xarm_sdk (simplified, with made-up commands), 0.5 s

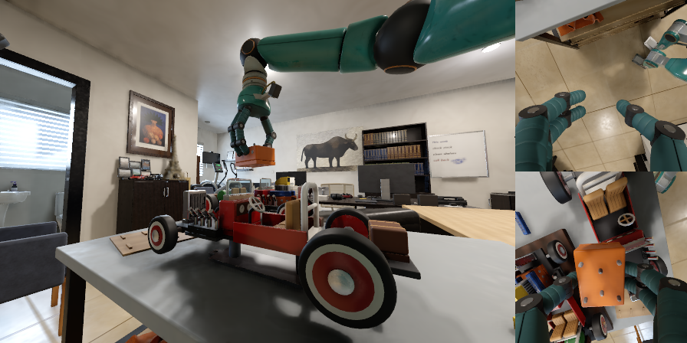R 577 -70 231, 0 0 -100, -53 85 0, 52, tips 0 -35 145, 12 34 147, -12 34 147. L 392 343 216, 0 0 -100, -87 -50 0, 39, tips 0 29 145, 12 -28 147, -12 -28 146. Base. Camera 178 -14 154, 99 -16 7, -16 -99 0
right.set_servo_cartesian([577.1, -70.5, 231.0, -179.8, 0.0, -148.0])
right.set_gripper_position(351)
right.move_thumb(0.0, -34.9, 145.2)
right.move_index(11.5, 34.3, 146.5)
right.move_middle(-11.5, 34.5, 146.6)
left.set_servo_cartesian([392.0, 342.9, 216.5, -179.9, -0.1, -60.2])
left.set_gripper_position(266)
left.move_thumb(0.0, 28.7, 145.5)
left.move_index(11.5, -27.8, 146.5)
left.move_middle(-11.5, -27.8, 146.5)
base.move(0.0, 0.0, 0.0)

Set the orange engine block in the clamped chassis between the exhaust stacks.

right.set_servo_cartesian([575.1, 13.8, 219.9, -179.9, -0.3, -129.1])
right.set_gripper_position(251)
right.move_thumb(0.0, -11.5, 139.2)
right.move_index(11.5, 16.0, 142.9)
right.move_middle(-11.5, 17.2, 143.3)
left.set_servo_cartesian([391.9, 342.8, 216.0, -180.0, -0.2, -60.2])
left.set_gripper_position(269)
left.move_thumb(0.0, 29.0, 145.8)
left.move_index(11.5, -28.1, 146.2)
left.move_middle(-11.5, -28.1, 146.1)
